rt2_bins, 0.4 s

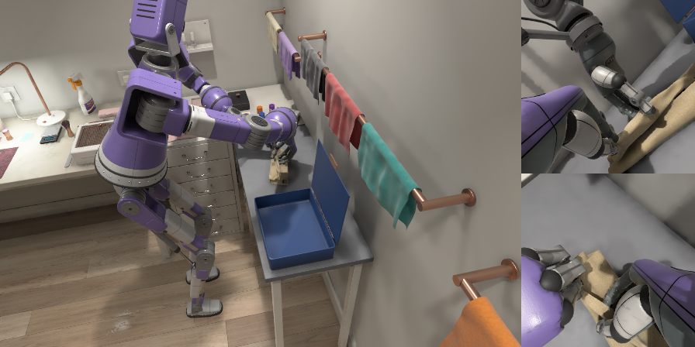R 437 95 765, -67 0 -74, 73 17 -66, 13, tips 15 33 124, 21 61 125, 4 60 125, -12 61 122. L 437 162 775, 37 0 -93, -88 31 -35, 0, tips 14 -40 125, 21 -52 126, 4 -49 125, -13 -47 122. Base. Camera 232 -1137 1757, 8 75 -65, 99 -16 -6

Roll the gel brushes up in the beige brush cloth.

0 128 112 128 128 128 128 220 128 128 128 128 128 128 128 128 128 128 128 128 128 128 128 128 128 128 255 128 128 128 128 128 128 128 128 128 128 128 128 128 128 128
